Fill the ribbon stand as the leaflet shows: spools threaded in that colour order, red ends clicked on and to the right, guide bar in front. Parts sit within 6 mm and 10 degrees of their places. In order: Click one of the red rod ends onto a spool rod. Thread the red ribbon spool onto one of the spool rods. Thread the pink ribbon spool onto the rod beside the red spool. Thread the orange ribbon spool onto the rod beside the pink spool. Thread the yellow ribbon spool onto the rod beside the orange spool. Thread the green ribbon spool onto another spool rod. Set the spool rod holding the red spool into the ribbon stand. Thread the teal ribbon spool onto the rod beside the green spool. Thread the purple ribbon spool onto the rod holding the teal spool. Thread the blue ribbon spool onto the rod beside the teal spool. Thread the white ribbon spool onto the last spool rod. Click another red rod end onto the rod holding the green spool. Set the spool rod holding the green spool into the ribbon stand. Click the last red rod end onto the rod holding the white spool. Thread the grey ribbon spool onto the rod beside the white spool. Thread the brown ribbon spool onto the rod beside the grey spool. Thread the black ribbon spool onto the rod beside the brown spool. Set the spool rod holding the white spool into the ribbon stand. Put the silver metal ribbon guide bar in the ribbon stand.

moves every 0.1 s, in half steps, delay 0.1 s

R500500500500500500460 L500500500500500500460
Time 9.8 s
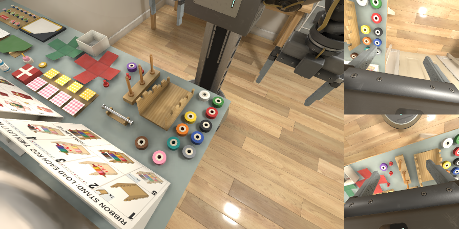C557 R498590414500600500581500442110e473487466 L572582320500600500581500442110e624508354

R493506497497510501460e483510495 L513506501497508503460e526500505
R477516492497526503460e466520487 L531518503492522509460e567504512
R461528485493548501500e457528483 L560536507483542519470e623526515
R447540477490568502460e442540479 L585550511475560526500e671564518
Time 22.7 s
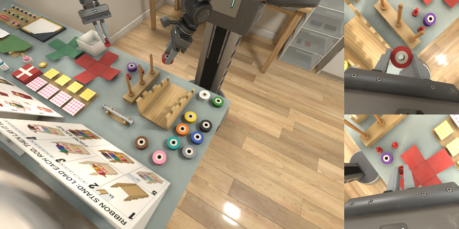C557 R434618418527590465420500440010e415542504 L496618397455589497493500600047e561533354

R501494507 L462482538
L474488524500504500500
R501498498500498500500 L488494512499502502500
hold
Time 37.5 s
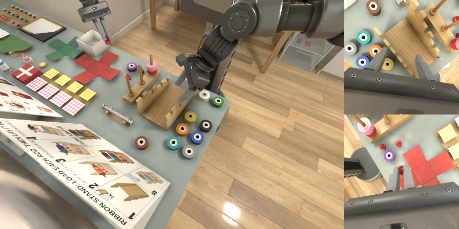C557 R434617419529589465423500436010e415542506 L513623344455589494486500599066e602545335

L530560406500496500500
L511566431500496500500
L497566453498496499500
L485552478
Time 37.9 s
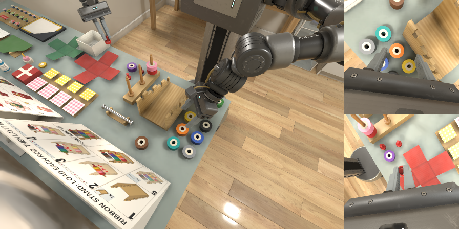C557 R434617419529589465423500436010e415542506 L517636329455589493484500599066e606555332

L484534493
L489518500
hold
hold
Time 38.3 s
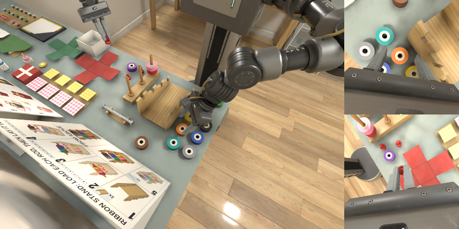C557 R434617419529589465423500436010e415542506 L514641328455589492483500599066e604558332

hold
hold
L500514500
L500532500
L503544499
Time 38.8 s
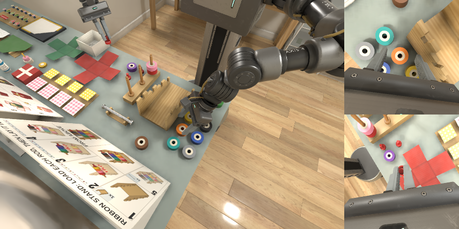C557 R434617419529589465423500436010e415542506 L514642328455589492483500599066e603559332

L501546498
L500536500
L499526502
L500512500
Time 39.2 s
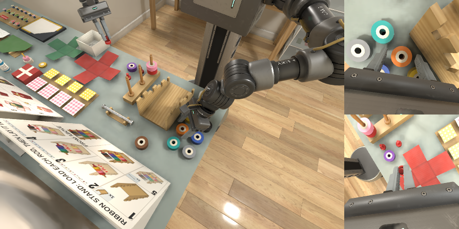C557 R434617419529589465423500436010e415542506 L515651328456589492483500599066e602564332

hold
hold
L500500500500500500472
hold
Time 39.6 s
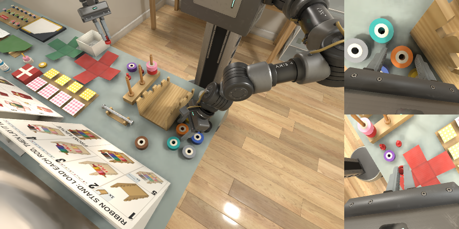C557 R434617419529589465423500436010e415542506 L515652328455589492483500599066e602566332

hold
hold
hold
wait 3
L502476501e502478501
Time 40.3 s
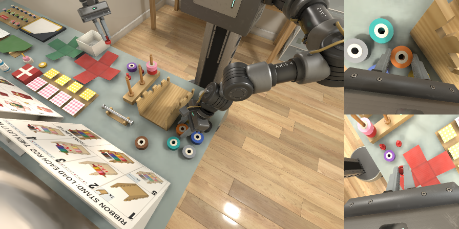C557 R434617419529589465423500436010e415542506 L514652328455589492483500599047e602566332

L502448501
L500412500
L498392504
L494376515
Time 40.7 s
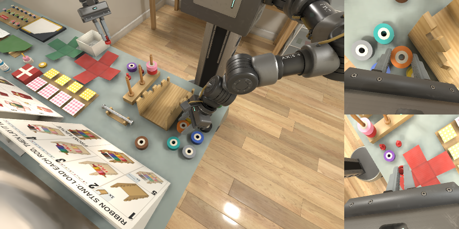C557 R434617419529589465423500436010e415542506 L515640328455589492483500599047e604555333

L486378533500502500500e495418515
L470400563500504500500
L457430593501506498500
L448464613501506498500
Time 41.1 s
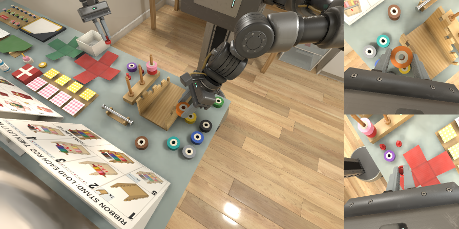C557 R434617419529589465423500436010e415542506 L512620334455589492485500599047e603544335

L445486620500506500500
L444498622500506500500
L444500622502506501500e408480536
L443500624502506501500
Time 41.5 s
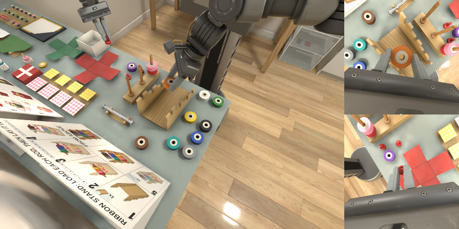C557 R434617419529589465423500436010e415542506 L501615358455589494489501599047e587539339

L445500624502506501500
L445498620500506500500
L451500612500506500500
L457500599500506500500
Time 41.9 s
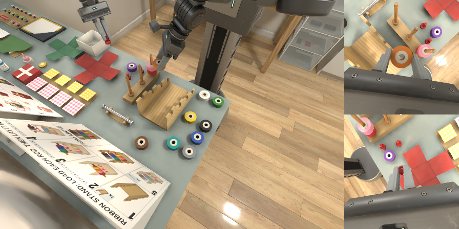C557 R434617419529589465423500436010e415542506 L488615385455589497493500600047e563535352

L465500581
L474500559499504502500
L483500538
L491500520
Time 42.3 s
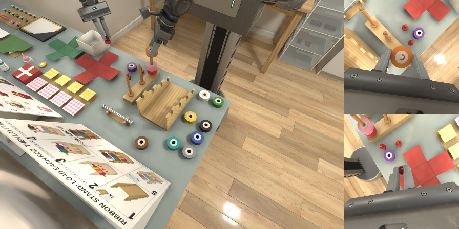C557 R434617419529589465423500436010e415542506 L482615400455589498496500600047e554534360

hold
hold
hold
hold
L502512501
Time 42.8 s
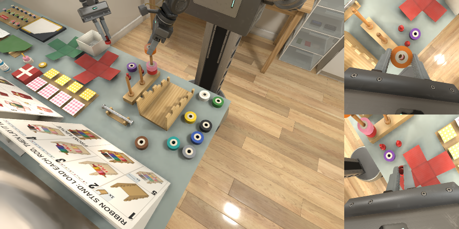C557 R434617419529589465423500436010e415542506 L481615402454589498496500600047e552534361

L502524501
L500532500e492518499
L501534498e492520499
L500546500e492528494
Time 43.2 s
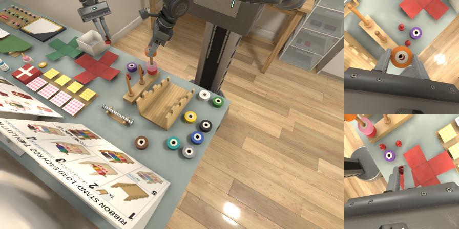C557 R434617419529589465423500436010e415542506 L481620402454589498496500600047e550538361

L502554501
L500552500
L500540500
L500522500
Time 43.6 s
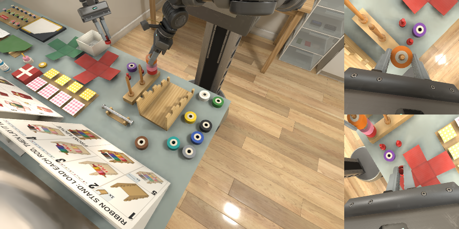C557 R434617419529589465423500436010e415542506 L481630402454589498496500600047e548545360

hold
hold
L502500501500500500519
hold
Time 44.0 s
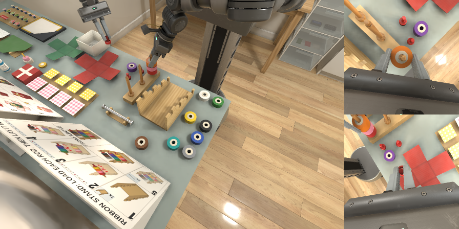C557 R434617419529589465423500436010e415542506 L481632402454589498496500600047e548546360

hold
hold
hold
hold
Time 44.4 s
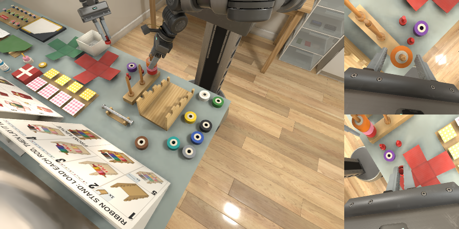C557 R434617419529589465423500436010e415542506 L481632402454589498496500600066e548546360

L501496498
L501476498
L502454495
L515432480
L530426461
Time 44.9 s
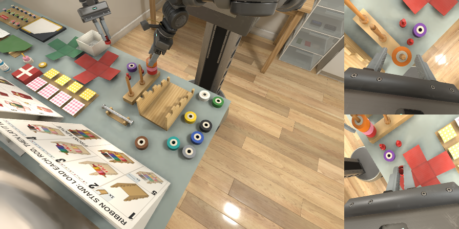C557 R434617419529589465423500436010e415542506 L482624401454589498496500600066e551540359

L551442429
L565470406
L575498393e609504430
L575514395e609518436
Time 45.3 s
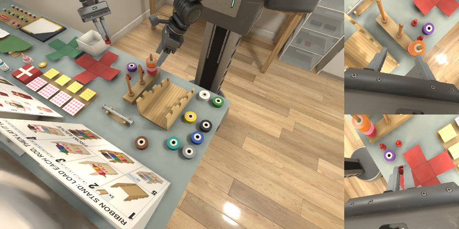C557 R434617419529589465423500436010e415542506 L494617384454589498496500600066e570536347

L574524397e611528442
L573532399501500498500e609536450
L573538399e608540458
L571542402e602546466
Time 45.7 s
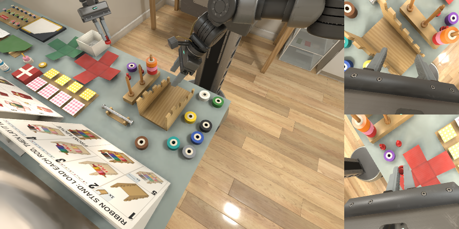C557 R434617419529589465423500436010e415542506 L509623363455589498497500600066e592543337

L568548405e597548473
L559552415e582544482
L546556435
L533556455
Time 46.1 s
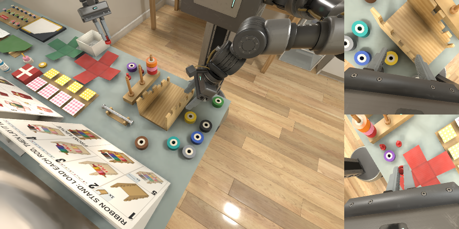C557 R434617419529589465423500436010e415542506 L521633346455589499497500600066e609552333

L517548477
L506536492
L501520498
L500506500
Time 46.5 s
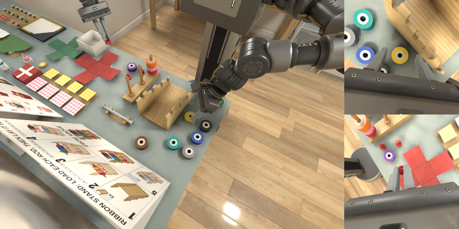C557 R434617419529589465423500436010e415542506 L523641343455589499496500600066e612558332

hold
hold
hold
L500516500
L499532502
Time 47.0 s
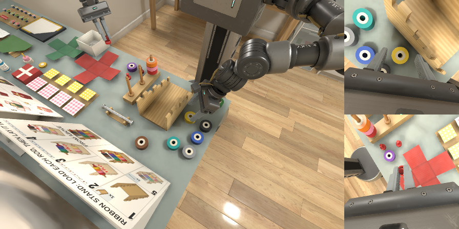C557 R434617419529589465423500436010e415542506 L523642343455589498496500600066e612559332

L499544502
L500544500
L500538500
L502528501
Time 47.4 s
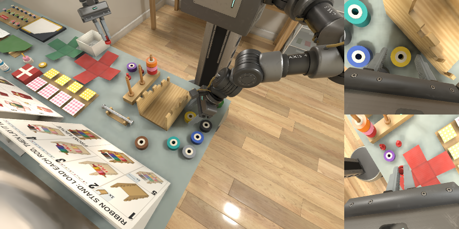C557 R434617419529589465423500436010e415542506 L523650343455589498496500600066e611563331

L500512500
hold
hold
L500500500500500500472
hold
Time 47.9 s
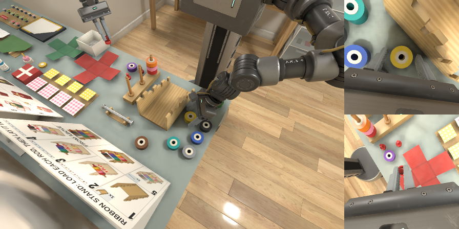C557 R434617419529589465423500436010e415542506 L523652343455589498496500600066e610566331

hold
hold
hold
hold
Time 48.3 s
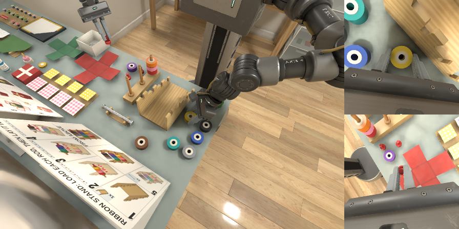C557 R434617419529589465423500436010e415542506 L523653343455589498496500600047e610566331

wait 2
L502476501
L499448502e504460502
L495412507e505434504
L489392515e494424508
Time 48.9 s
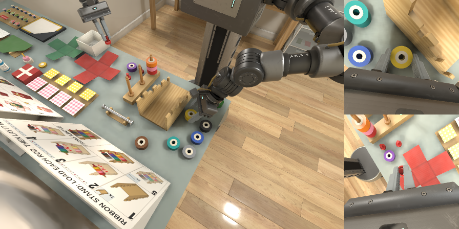C557 R434617419529589465423500436010e415542506 L523643343455589498496500600047e611559332

L477384533e482420512
L463390554e462420516
L447410575
L435432589
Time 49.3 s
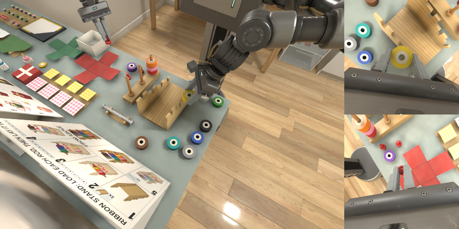C557 R434617419529589465423500436010e415542506 L516621353455589498496500600047e604544335

L427456601
L423474606
L424490609e381472546
L424496609e382478555
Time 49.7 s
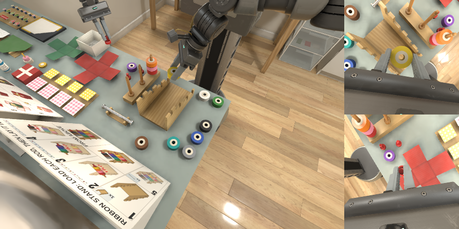C557 R434617419529589465423500436010e415542506 L501615374455589498496500600047e581536342

L425500607e386484561
L430502600e398490562
L437500588
L451500572
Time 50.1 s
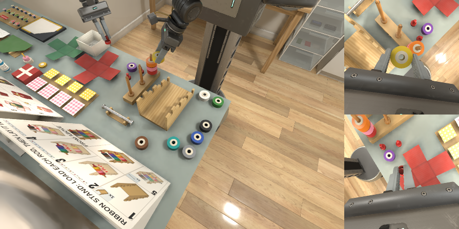C557 R434617419529589465423500436010e415542506 L486615394455589498496500600047e559534355

L464500552
L476500535
L488498517
hold
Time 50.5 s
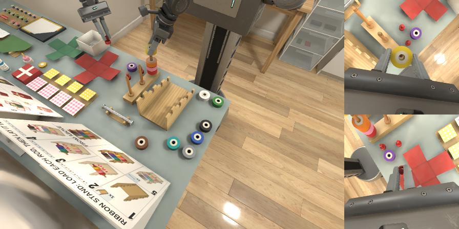C557 R434617419529589465423500436010e415542506 L481615402455589498496500600047e552534362

hold
hold
hold
L500512500
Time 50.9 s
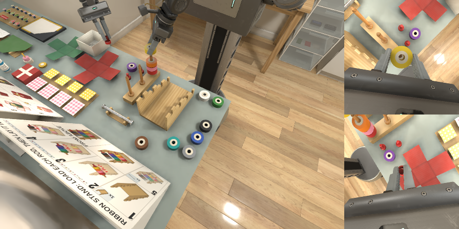C557 R434617419529589465423500436010e415542506 L481615402455589498496500600047e552534362

L500524500
L500532500
L500534500
L500538500
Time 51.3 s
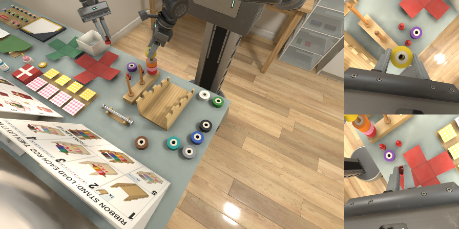C557 R434617419529589465423500436010e415542506 L481621402455589498496500600047e550538361

L502540501
L502526501
hold
L500500500
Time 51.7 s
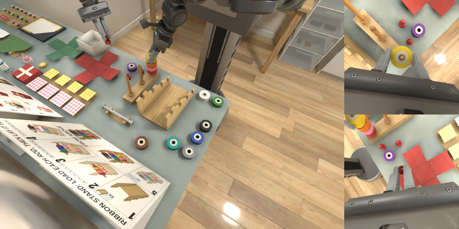C557 R434617419529589465423500436010e415542506 L481627402455589498496500600047e549542360

hold
hold
L501500498500500500518
hold
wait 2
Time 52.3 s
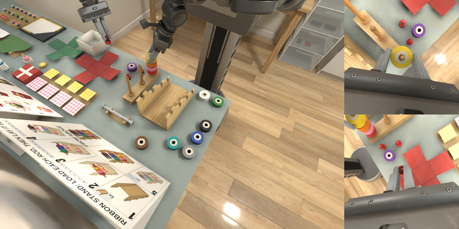C557 R434617419529589465423500436010e415542506 L481627402455589498496500600063e549542360

hold
hold
L502488501
L504466500
R510498498 L520454489500506500500
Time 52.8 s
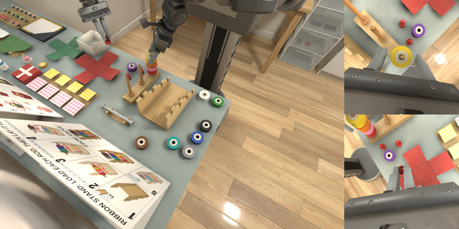C557 R434617419529589465423500436010e415542506 L481625402455589498496500600065e549542360

R529496493 L548456475501514498500e556466468
R556496483 L578476458499524497500e583478445
R579494474 L603500445500530496500e604500428
R596492470 L616520440500534496500e618522421
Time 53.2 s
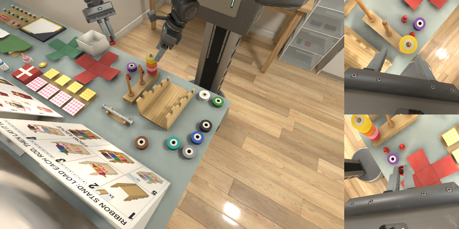C557 R444617416529589465423500436010e415541502 L495619395457590504511501599065e565536350

R606490468 L616532440502536496500e627534425
R610492470 L615540443501536498500e632544433
R602494471500500500500 L613544443501534498500
R587494475 L612546444501534498500
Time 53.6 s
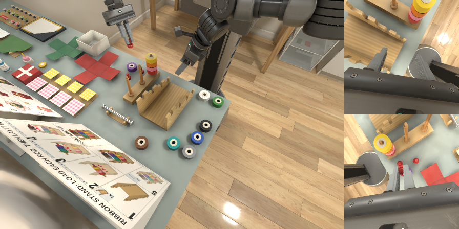C557 R465615410529589465423500436010e418536488 L518626383460590515535500594065e592544337

R575494478 L613546443502534501500
R557494484 L609544445502534501500
R542496490 L607544446502532501500
R525498493 L593540452501528503500e613532506
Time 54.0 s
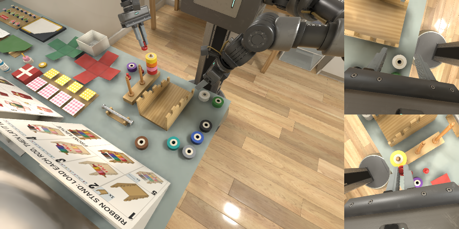C557 R478614406528589465423500436010e421533478 L540635372464590525556500583065e620555333

L579534460501524503500
L559524469501520503500
L543518477500514500500
L527512488500508500500
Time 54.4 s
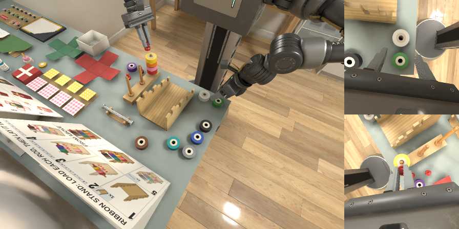C557 R479614406529589465423500436010e422533477 L553640365466589530566500575065e634559334

hold
hold
hold
hold
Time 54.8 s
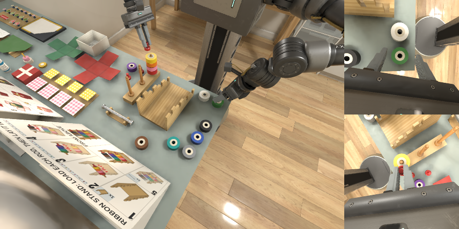C557 R479614406529589465423500436010e422533477 L555641364466589531568500573065e637560335

hold
R504500495e506492492
R509502489
R514504484
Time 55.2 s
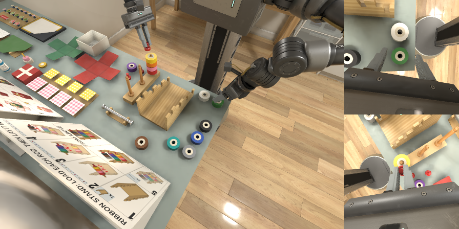C557 R479614405529589465423500436010e422533476 L555641364466589531568500573065e637560335

R515506480
R514504482
R510504487
R505504493
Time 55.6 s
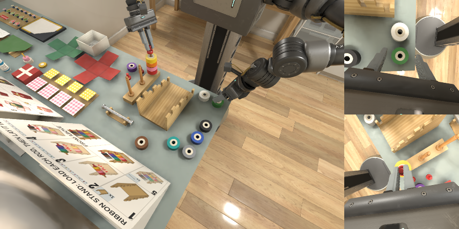C557 R482615401529589465423500436010e424533470 L555641364466589531568500573065e637560335

R501506498
R499508502
R499512502
R500512500
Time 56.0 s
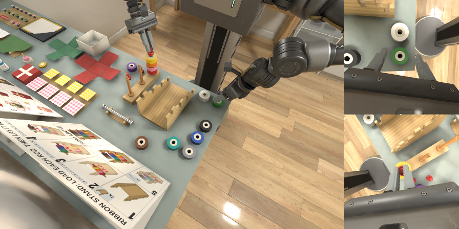C557 R482617401529589465423500436010e424534470 L555641364466589531568500573065e637560335

R500512500
R500508500
hold
hold
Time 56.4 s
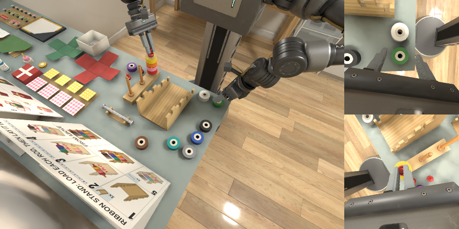C557 R482618401529589465423500436010e423535469 L555641364466589531568500573065e637560335

R500508500
R500514500
R499518502502500501500
R499522502
hold
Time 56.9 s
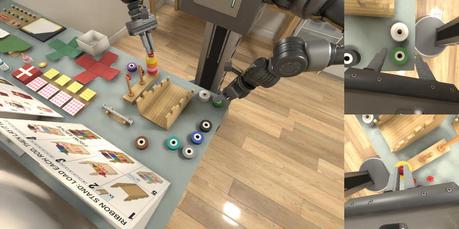C557 R483619401529589464423499436010e423535469 L555641365466589531568500573065e637560335

hold
R498512499
R497504501
R498496499
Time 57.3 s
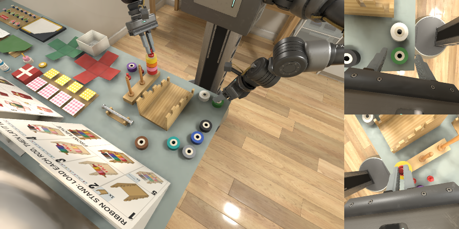C557 R483619401529589465423500436010e423535469 L555641364466589531568500573065e637560335

R500490500
R500488500
hold
hold
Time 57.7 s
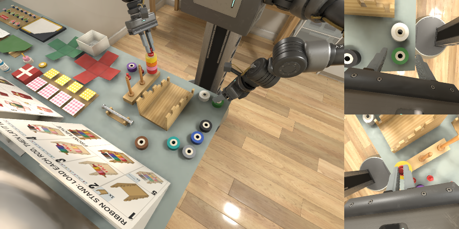C557 R483617401529589465423500436010e424534469 L555641364466589531568500573065e637560335

hold
hold
R500506500
R500510500500500500540
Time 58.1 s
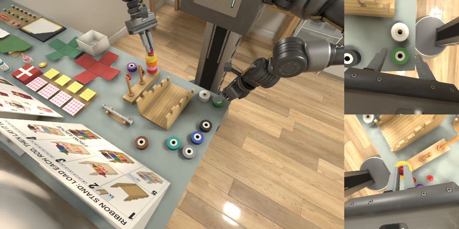C557 R482617401529589465423500436010e423535469 L555641364466589531568500573065e637560335

R500508500500500500540
R500504500500500500540
R500502500500500500540
hold
